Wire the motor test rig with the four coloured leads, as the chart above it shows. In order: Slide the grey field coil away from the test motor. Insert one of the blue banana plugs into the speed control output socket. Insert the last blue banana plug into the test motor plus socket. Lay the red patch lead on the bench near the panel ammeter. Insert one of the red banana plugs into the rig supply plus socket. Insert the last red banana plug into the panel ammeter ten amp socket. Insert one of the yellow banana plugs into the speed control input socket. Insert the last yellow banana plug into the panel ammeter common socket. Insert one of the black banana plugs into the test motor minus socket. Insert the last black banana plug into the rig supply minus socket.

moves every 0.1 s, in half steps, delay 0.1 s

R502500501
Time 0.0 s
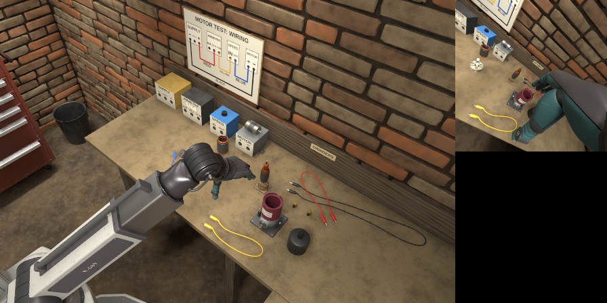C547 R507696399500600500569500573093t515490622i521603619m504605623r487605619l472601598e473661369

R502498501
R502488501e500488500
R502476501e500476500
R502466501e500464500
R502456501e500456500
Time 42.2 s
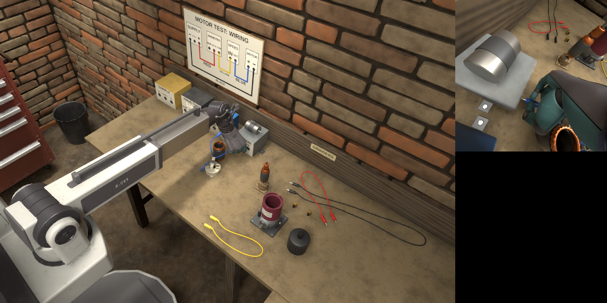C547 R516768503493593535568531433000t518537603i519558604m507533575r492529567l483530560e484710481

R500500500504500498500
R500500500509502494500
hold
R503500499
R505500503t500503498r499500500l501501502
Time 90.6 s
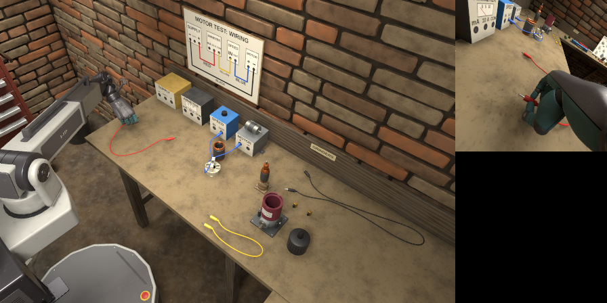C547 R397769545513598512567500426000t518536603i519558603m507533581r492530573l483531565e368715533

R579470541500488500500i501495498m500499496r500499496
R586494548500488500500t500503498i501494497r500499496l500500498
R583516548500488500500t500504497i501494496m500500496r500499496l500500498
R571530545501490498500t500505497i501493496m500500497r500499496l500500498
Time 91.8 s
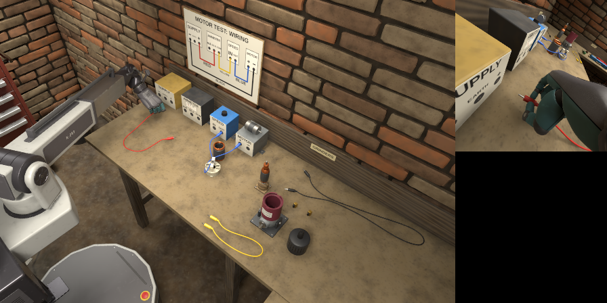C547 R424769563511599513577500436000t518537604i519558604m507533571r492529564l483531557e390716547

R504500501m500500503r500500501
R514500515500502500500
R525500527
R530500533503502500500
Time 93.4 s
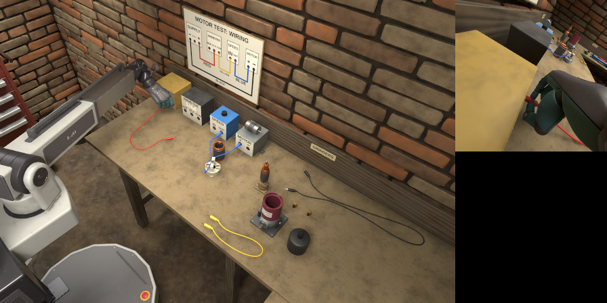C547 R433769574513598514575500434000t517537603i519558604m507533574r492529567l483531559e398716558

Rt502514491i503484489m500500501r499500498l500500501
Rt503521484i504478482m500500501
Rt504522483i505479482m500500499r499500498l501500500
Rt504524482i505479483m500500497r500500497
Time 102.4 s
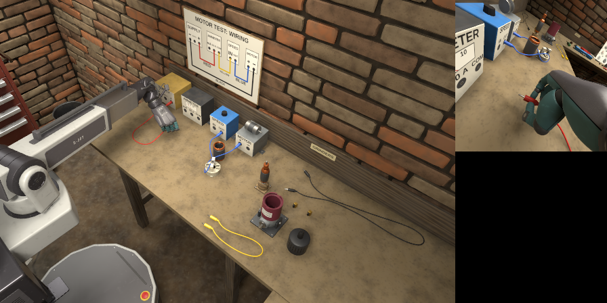C547 R446767532513599511565500424000t518536604i519558604m507533580r492530573l483530564e409714522

R531512546501474498500t500504498i501494497m500499496r500499496l501500497
R520514527503486500500t500504497i501493496m500499496r500499496
Rt500505497m500499496r500499496l500500498
R504502501500498500500t500504497m500499496r500499496l500500498
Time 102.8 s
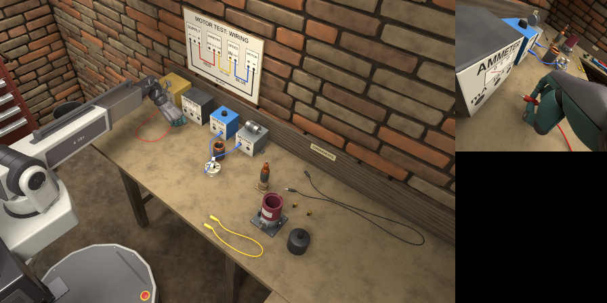C547 R451769541511599513576500435000t518536604i519558604m507532576r492529569l484530560e413715527

Rt500502499i501496498m500500497r500500496l500501498
Rt500501499m500501499l500501500
R502502501503500500500m500501501r500501499l500501502
R509502509506500495500m500501502
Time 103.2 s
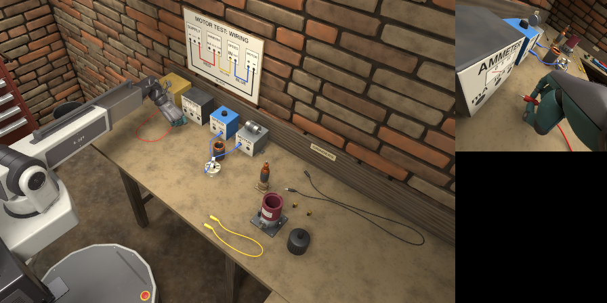C547 R452769541511599513577500436000t518536604i519559604m507532572r492529566l483531558e413715527

R517502517511498491500l501500503
R527504528515498489500
R532504535519498487500
R527504528514498488500t500502498m500500501
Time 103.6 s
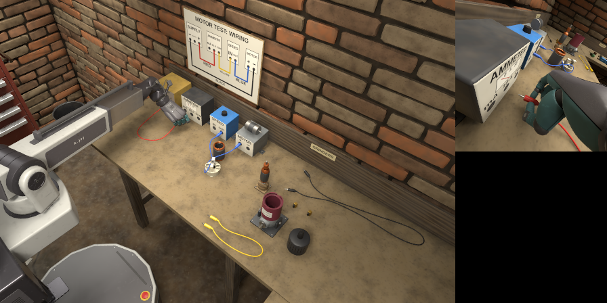C547 R455769546517596521577500436000t518536604i519559604m507533574r492529567l483531560e413717527

R519502518507500493500
R511500508
hold
Rt500501499
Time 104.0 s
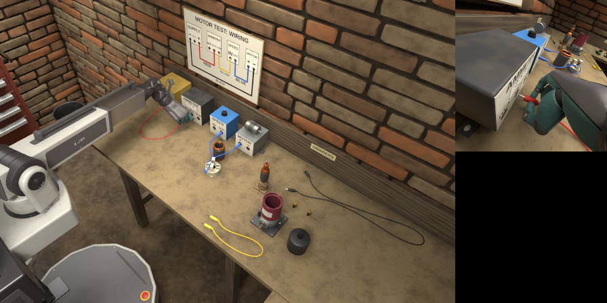C547 R459770550522594526577500436000t518536604i519559604m507533575r492529568l483531560e415719529

hold
hold
R505500503
R509502509
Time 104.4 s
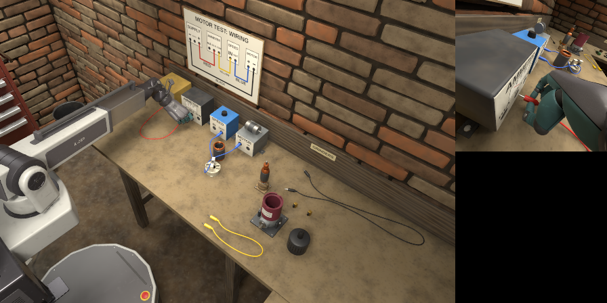C547 R459770550522594526577500437000t518536604i519559604m507533575r492529568l483531560e415719529

R512502511
R510502510
R505500506
Rt500502498
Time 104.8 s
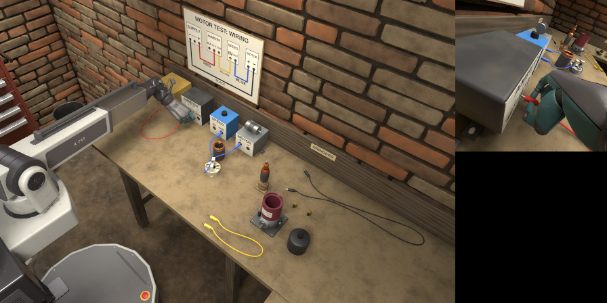C547 R460770551522594526577500436000t517536604i519559604m507533575r492529568l483531560e416719531

Rt501503498i501494497m500500498r500500497l501500500
Rt501504497m500500497l501500499
Rt501506496i501491494m500500498
Rt502514491i503484489m500500501l500500501
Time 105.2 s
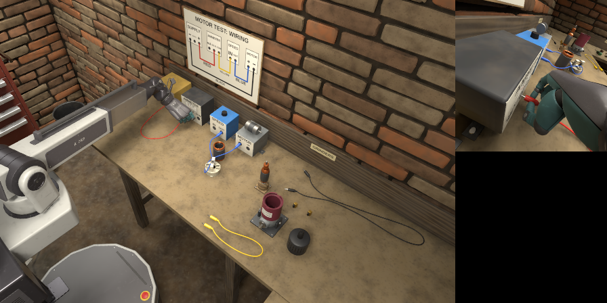C547 R460770551522594526577500436000t518537603i519559604m507533573r492529566l483531559e416719531

Rt503521485i505478482m500500501l500500501
R503500502t503521485m500500499r499500497l501500500
R505500503t503522485i505478482m500500497l501500499
R505500506
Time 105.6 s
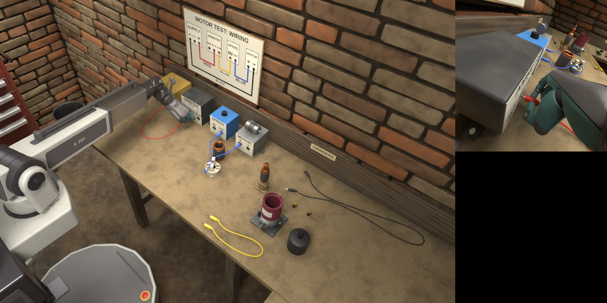C547 R461770551522594526577500436000t517538602i519557604m507533573r492529565l483531558e416719531

R508500510i505478481
R509500511
R509500511
R511500512
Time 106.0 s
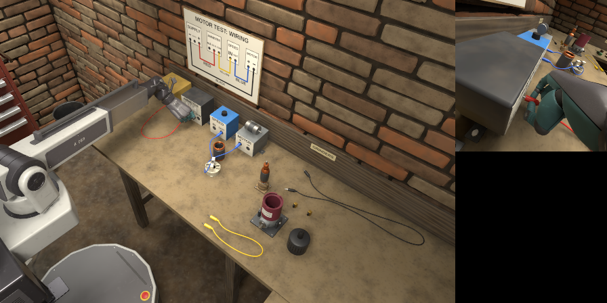C547 R461770552522594526577500436000t516538603i519558604m507533571r492529565l483531557e417719532

R511502515
R513502516
R513502516
R513500516
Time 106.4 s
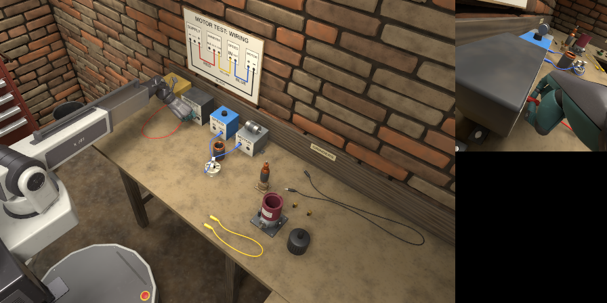C547 R462770554522594526577500436000t515538603i519558604m507533571r492529565l483531557e418719533

R516500519
R517500521
R500502500
R498502496
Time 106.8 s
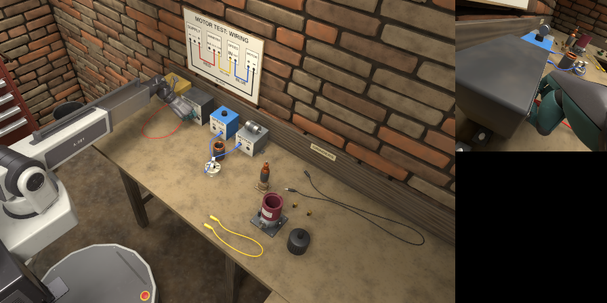C547 R463770555522594526577500436000t513538602i519558604m507533571r492529565l483531557e419719535

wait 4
R500500500
R498500499
R498500496
R496500495
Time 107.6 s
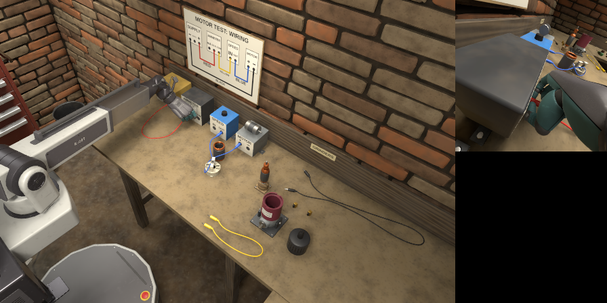C547 R463770554522594526577500436000t515538603i519558604m507533571r492529565l483531557e419719534

hold
hold
R501498498
Rt504522483m500500499
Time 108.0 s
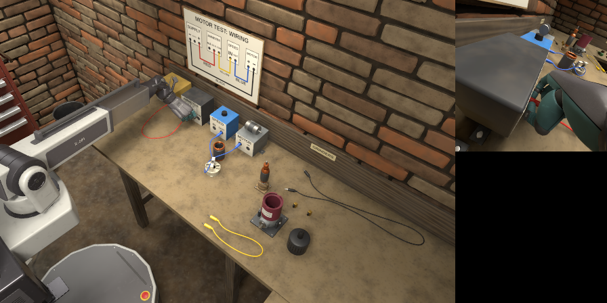C547 R463770554521594526577500437000t516538603i519558604m507533571r492529565l483531557e418719533

hold
hold
R501500498
hold
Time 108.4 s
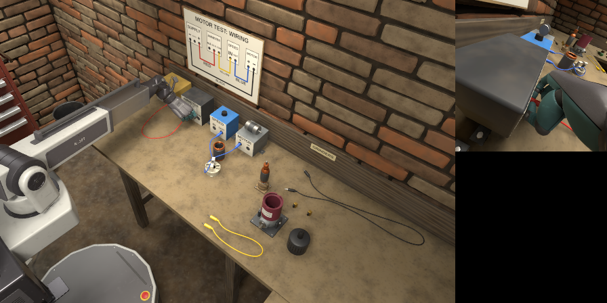C547 R463770554521594526577500436000t515538603i519558604m507533570r492529565l483531557e419719533

hold
hold
R501500498
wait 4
Rt502513492i502486491r500500499l501500500
Rt500501499i500499499r500500499l501500500
Rt500499500i500501500r499500500l500500501
R503500500r499500500l500500501
Rt500499500r499500500l500500501
Rt500499500i500500499r500500499l501500500
Rt500495501i499503500
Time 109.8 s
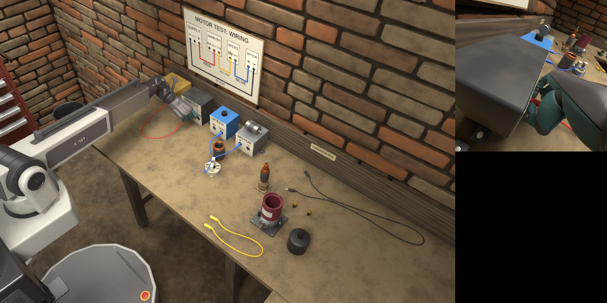C547 R463770554522594526577500436000t515536604i520560605m507533570r492529565l482530558e419719534

Rt500491500i498507501m500501508r500501506l501500504
Rt502491500i498507501m500501511r500501507l500501509
Rt503496500i499504501m500502511r500501505l500501506
Rt502500500m499502509r500501503l500501503
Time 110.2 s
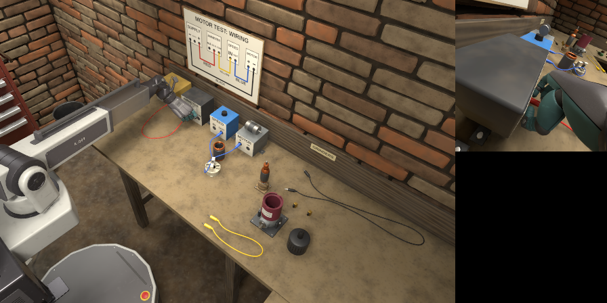C547 R463770554522594526577500436008t516528604i518567605m507533578r492529571l482531563e419719533

Rt501502500i500499500m499502506r500501503l500500505
R498498496m500501503
R492492490m500501502r499501503l500500504
R485482482500498500500m500501502r499501503l501501502
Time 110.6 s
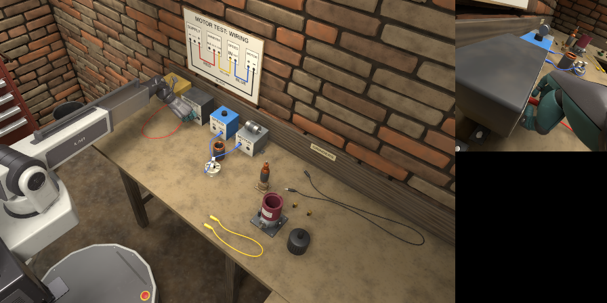C547 R463770554522594526577500437007t517529604i518567605m506535585r492530574l482531567e418719533

R481470475500496500500l501501502
R483462461500492500500r500500502
R489458446499486502500r500500501l500501502
R500460427498480503500
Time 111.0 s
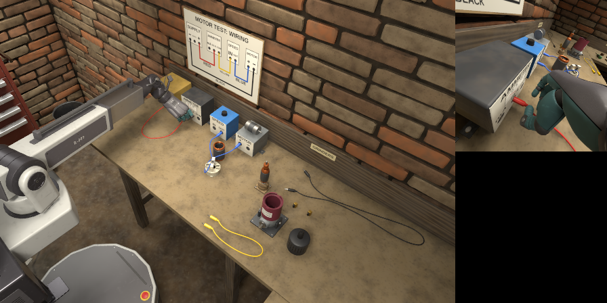C547 R459763547520594527580500440007t517529604i518567605m506536587r491531578l482531570e415714527

R515464405498472503500
R529470396497466500500
R543472396497462500500
R553474400496462502500
